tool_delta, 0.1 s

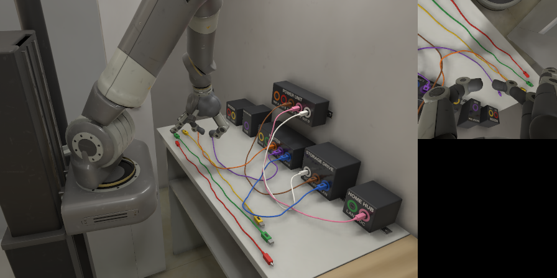R -7 528 1027, 8 97 23, -90 -4 44, 17, tips 0 -21 158, 30 118 163, 0 19 160, -30 122 159. Camera 648, 0 47 88, 100 0 0

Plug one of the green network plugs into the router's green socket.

R476538511491503465501t500499501i500507493m500500500r500503497
